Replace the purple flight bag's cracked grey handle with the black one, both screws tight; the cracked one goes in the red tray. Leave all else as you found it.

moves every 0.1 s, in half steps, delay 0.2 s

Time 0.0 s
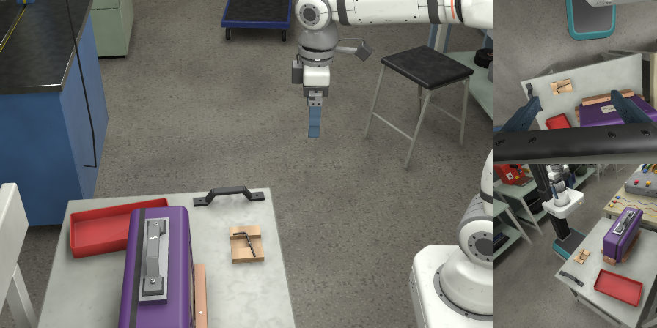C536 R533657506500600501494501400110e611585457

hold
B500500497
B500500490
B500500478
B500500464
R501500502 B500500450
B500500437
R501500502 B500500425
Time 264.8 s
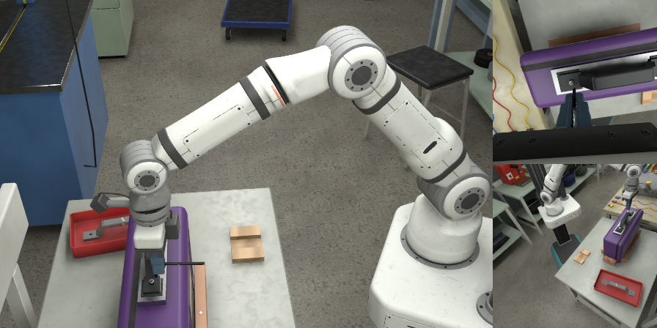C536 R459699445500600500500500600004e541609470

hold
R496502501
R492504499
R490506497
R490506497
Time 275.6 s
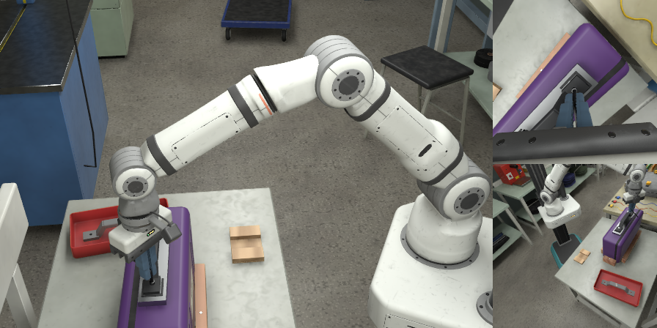C536 R453703445500600500439500421004e537613470

R500490500
R500488500
hold
hold
hold
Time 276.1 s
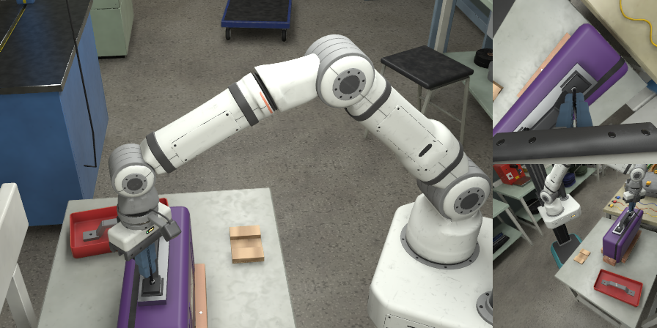C536 R453701445500600500439500421004e537612470

R501488504500494500500
R500476510500484500500
R497464525498462501500
R493460540500440500500
R492468559500418500500
R492480569500404500500
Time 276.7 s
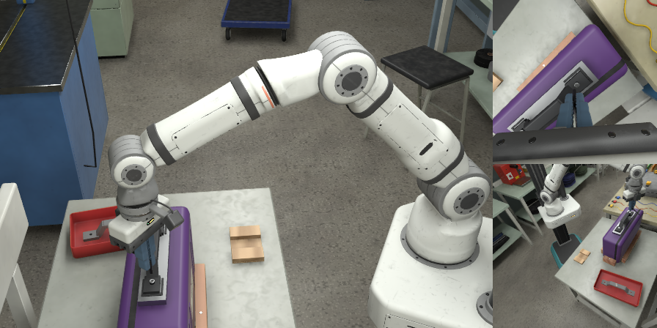C536 R453696449499600499455499411004e539610473

R492492579500396500500
R491498580500396500500
R491506580500396500500
R491512574501398502500
R493522563501410502500
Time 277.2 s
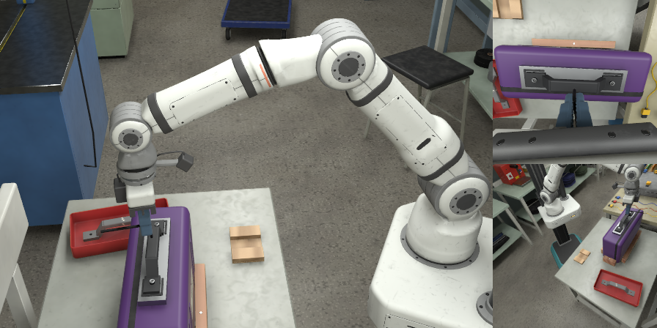C536 R451692467500600499538499408004e539609481

R495528549501426502500
R497528530500452500500
R500520513500476500500
R500510503
hold
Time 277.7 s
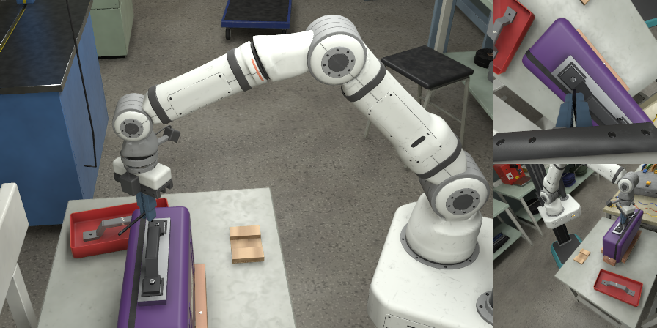C536 R449698480500600499586499448004e537610486

R500500500500500500500
hold
hold
R504502505
R506506508
R508508511
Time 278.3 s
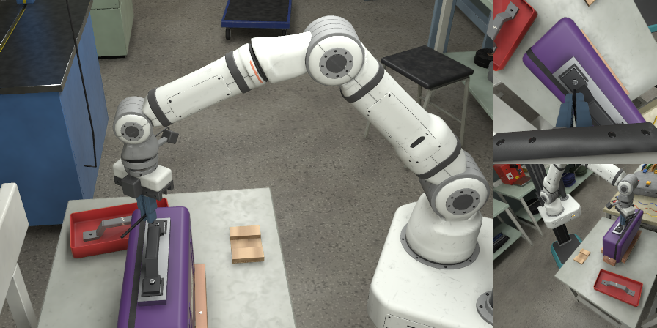C536 R450700481500600499587500450004e537611486

R509506508
R505504504501500502500
hold
R500500500
hold
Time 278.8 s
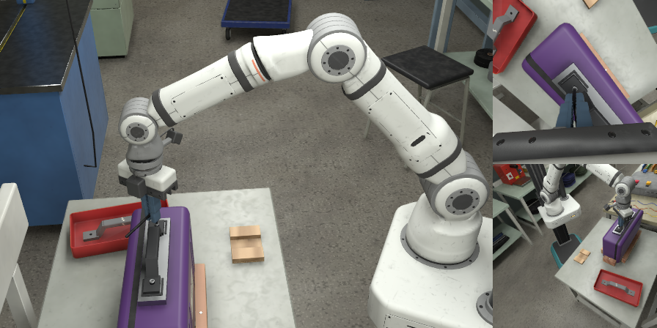C536 R451701482499600500587501450004e538610486

hold
R500502500
R500504500
R501504502500500497500
R501504502
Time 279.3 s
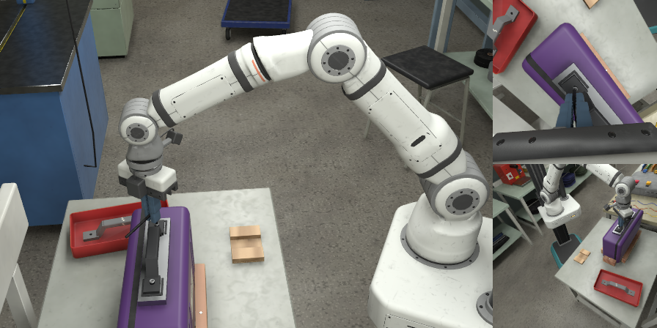C536 R451701483499600500587500450004e537610486

R500504500500500500500
R500500500500500500500
hold
hold
hold
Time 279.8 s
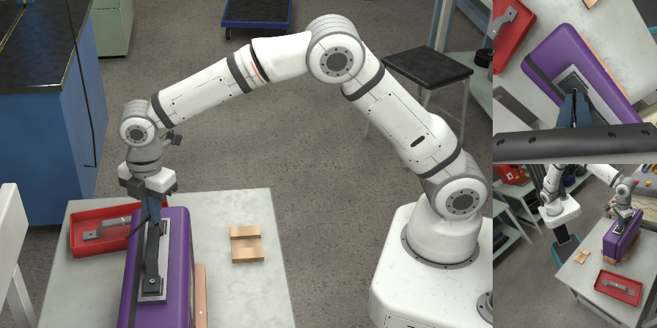C536 R451702483501600500587499450004e537610486

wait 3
R500500500500502503500
R500504500500508503500
R500506500500520503500
R498506501500532500500
R498506501500538500500
R498506501500540500500
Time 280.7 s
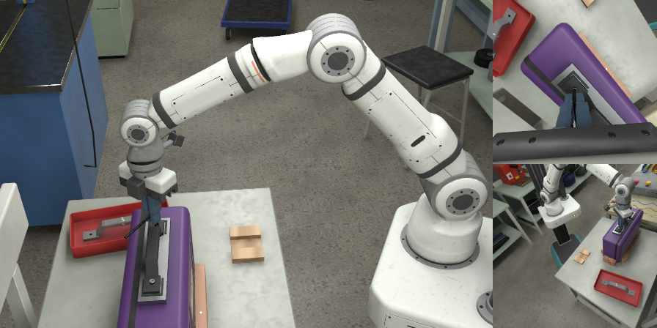C536 R451702483499600500581501442004e537610486

R500506503500540500500
R500506503499540498500
R500506503499538498500
R500504503499538498500
R500504503502540499500
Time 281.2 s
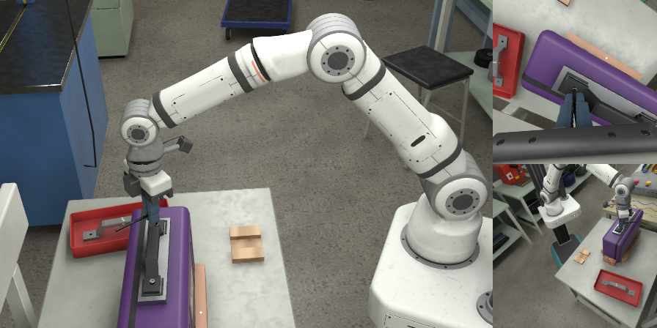C536 R450702483499600500557500418004e537610487

R500504503502540499500
R501504502500540500500
R501504502499540498500
R501504502499540498500
R501504502500538500500
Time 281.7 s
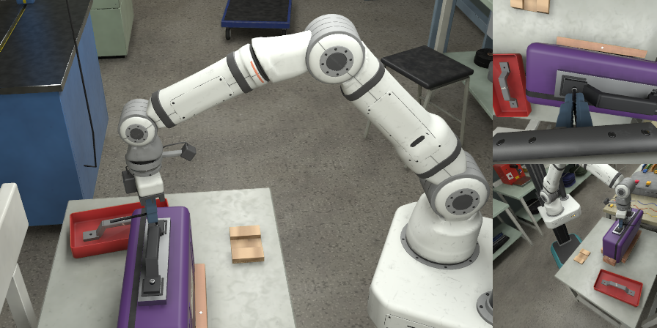C536 R450702484499600500525500403004e537610487

R501504502500538500500
R501502502500540500500
R501502502499540498500
R501504502499540498500
R501504502499540498500
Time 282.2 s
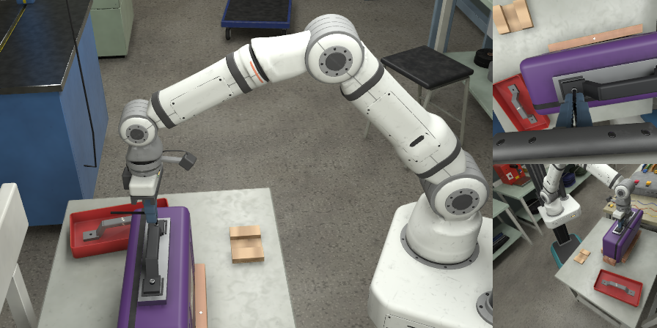C536 R450702484499600500491500400004e537610487

R503504500500540500500
R503504500500540500500
R503504500499540498500
R503504500497540500500
R503504500497540500500
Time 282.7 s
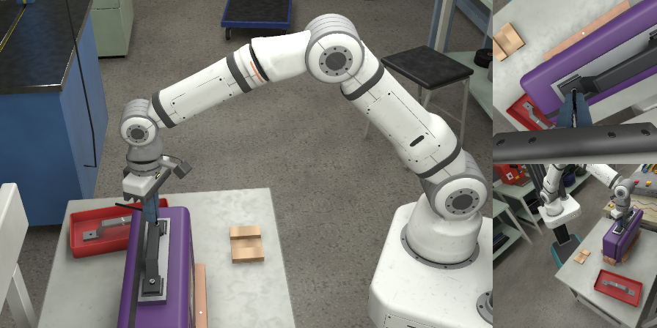C536 R450703485499600501458500409004e537610487

R503504500499542498500
R503504500499540498500
R503504500500532500500
R502502499500522500500
R502502499499516498500
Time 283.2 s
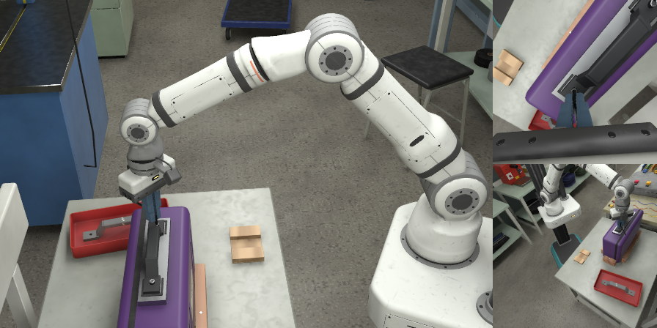C536 R450703485499600500430500429004e537610487

R502502499497514500500
R502504499497514500500
R502504499500516500500
R502504499499524498500
R503504500499534498500
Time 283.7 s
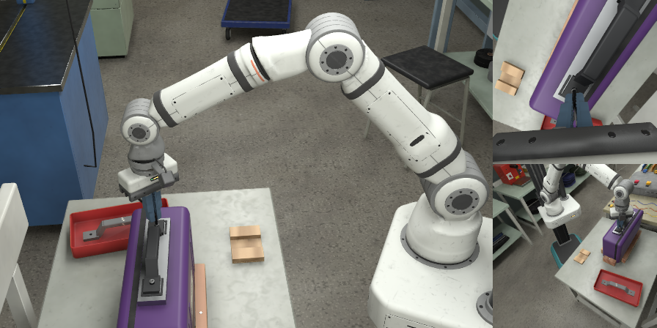C536 R451703486499600500421499439004e537610487

R503504500497540500500
R504504499498540501500
R502504499500532500500
R502504499499522498500
R502504499499514498500
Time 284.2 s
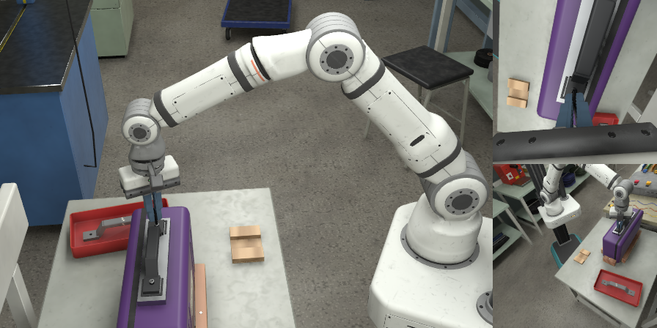C536 R451703486499600500407499463004e537610488

R502504499498512501500
R502504499500512500500
R502504499500514500500
R502506499499524498500
R503504498499534498500
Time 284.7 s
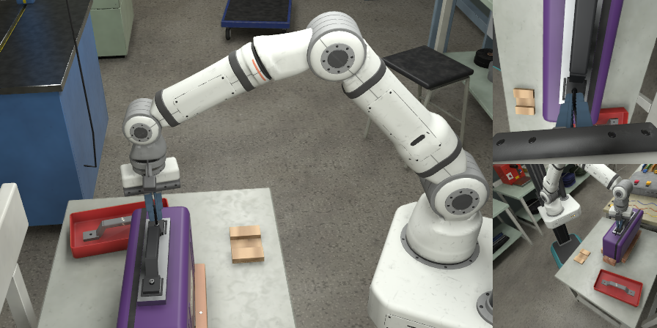C536 R451703486499600500403499476004e538610488

R503504498500538500500
R503504498500538500500
R503504498500538500500
R503504498499540498500
R503506498499540498500
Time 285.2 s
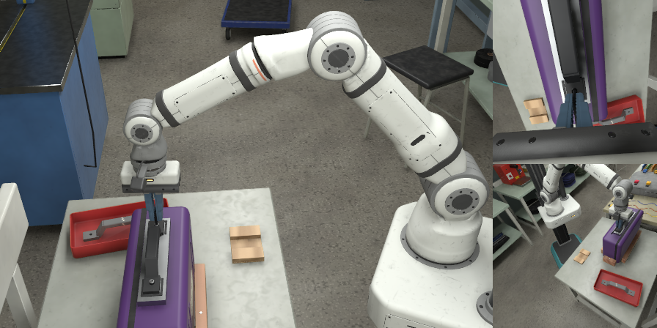C536 R452703486499600500400499506004e538609488

R503506498497540500500
R503504498500538500500
R503504498500538500500
R502504496499538498500
R502506496499540498500
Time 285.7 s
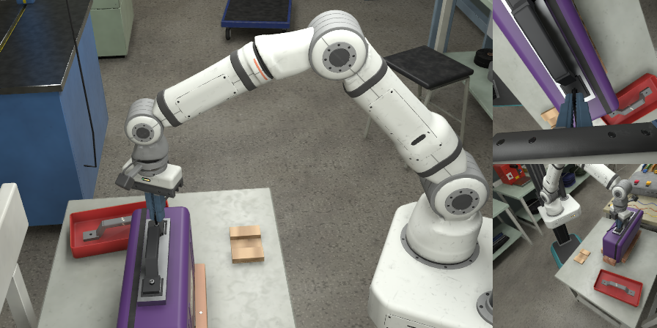C536 R452703486499600500408499540004e538609488

R502506496500540500500
R502504496500540500500
R500504497499538498500
R500504497499538498500
R500504497498540501500
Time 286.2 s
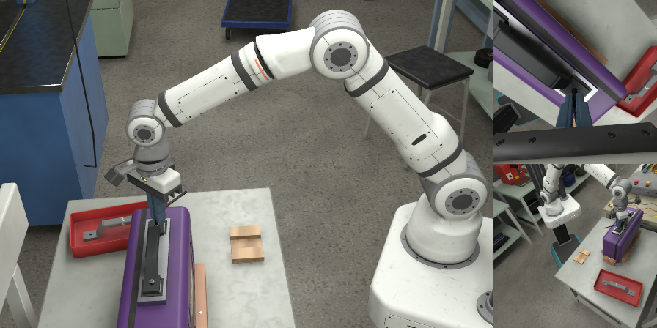C536 R453703485499600500428499569004e539609487

R500504497498540501500
R500504497500540500500
R500504497500538500500
R500506497500534500500
R500506497500530500500
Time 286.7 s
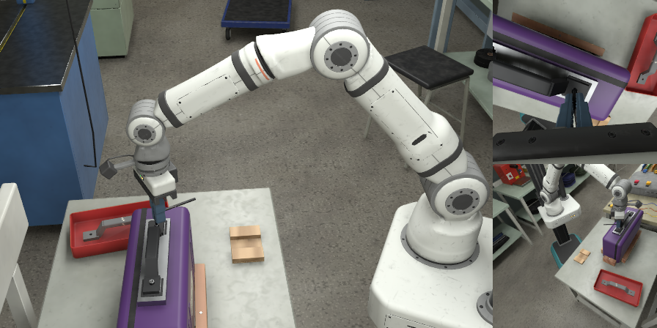C536 R453703485499600500456500590004e539609487

R500504497500520500500
hold
hold
R499504498499494498500
R499504498498490497500
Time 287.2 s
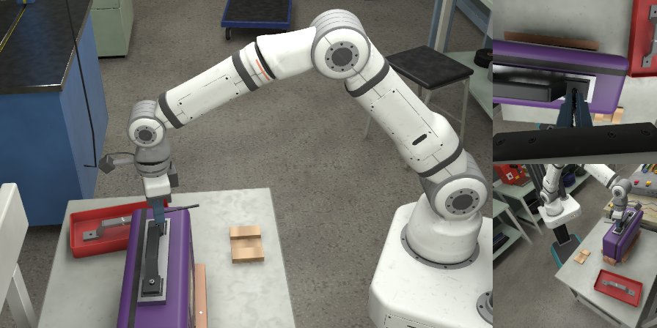C536 R453703485499600500472499596004e539608487

hold
hold
R499504498500498500500
hold
hold
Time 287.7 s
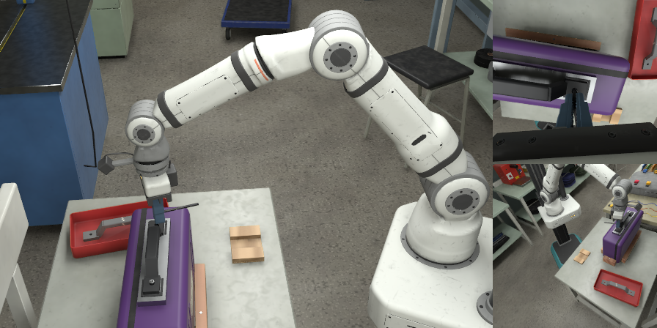C536 R453703485500600500468500595004e539609487

R499500498
R499496498
R499492498
R499490498
hold
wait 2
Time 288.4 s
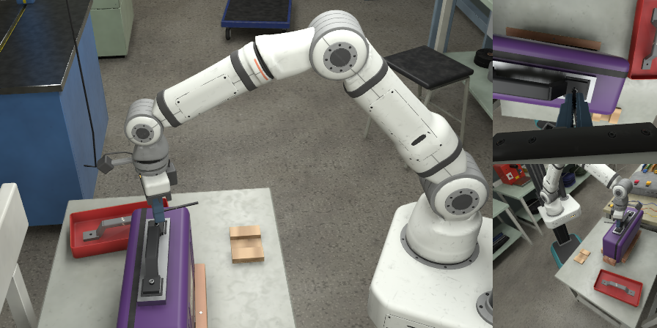C536 R453702484500600500468500595004e539609487

R501492502500496500500
R500484500500488500500
R498478501500468500500
R497480500500448500500
R497488500500428500500
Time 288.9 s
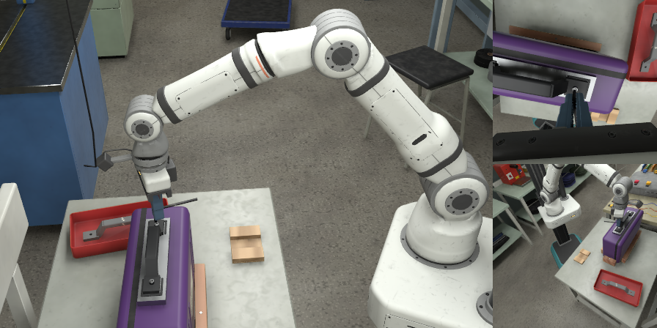C536 R453699484500600500458500591004e539608487

R496494498498414501500
R496498498498408501500
R496500498500406500500
R496500498500404500500
R496500498500404500500
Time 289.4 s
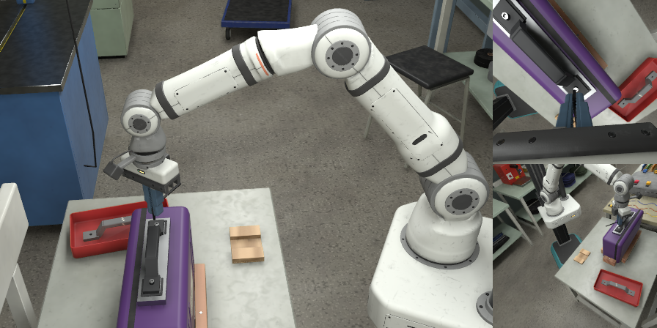C536 R452698484500600500408500539004e539608487

R496498498498404501500
R496498498498404501500
R496500498500406500500
R494500499500406500500
R493500498500404500500
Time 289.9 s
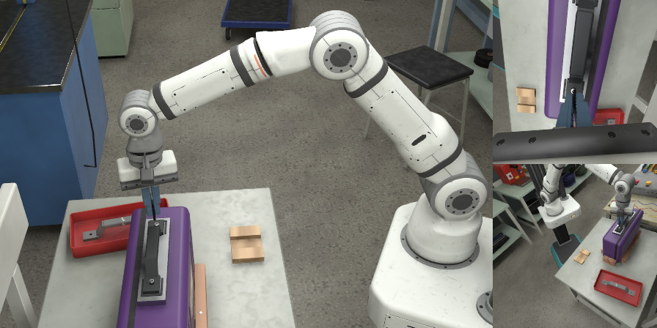C536 R451698484500600499410500456004e538609487

R496498498498404501500
R496500498500404500500
R496498498501406502500
R496500498501406502500
R496500498498408501500
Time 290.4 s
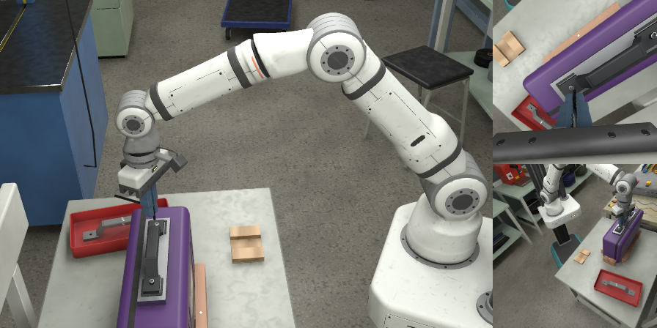C536 R449698483500600500474500404004e537610487

R496504498500420500500
R497508500500438500500
R499510498500462500500
R500510500500482500500
R500506500500494500500
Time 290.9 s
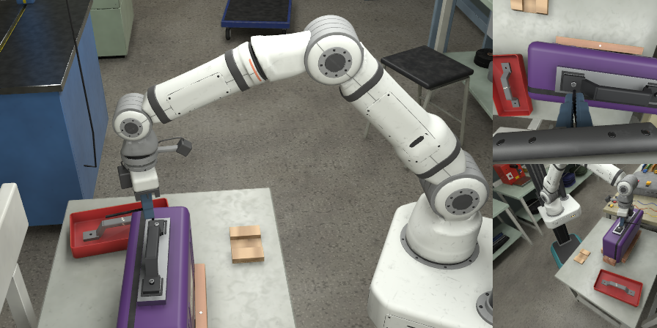C536 R449699483500600500535500406004e536611487

R500502500
hold
hold
R503504500
R506506501
R507506502
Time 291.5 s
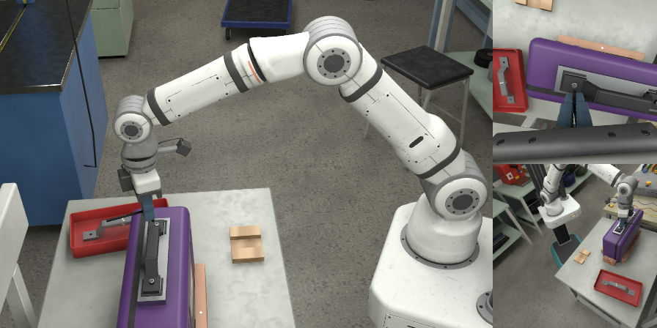C536 R449700483500600500537500407004e536611487

R507506502
R504504502
hold
hold
R500500500
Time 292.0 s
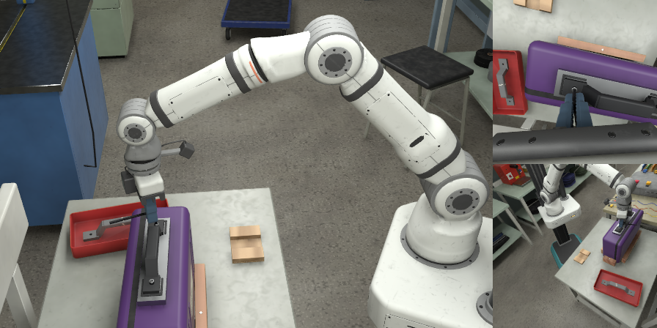C536 R450701483500600500537500407004e536611487

R500502500498498501500
R501504502
R501504502
hold
R502504499
R500506500
R500508500
